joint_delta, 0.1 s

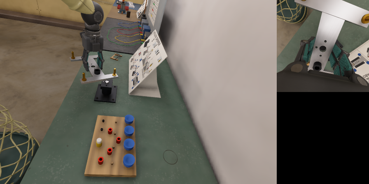R joints 149 -5 29 99 -13 -52 103, 691 69 1008, -1 0 -100, 92 39 -1, 54. Torso joints 537. Camera 762 -584 1390, 21 75 -62, 98 -13 17

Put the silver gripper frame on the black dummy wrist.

R524493464533536523587490
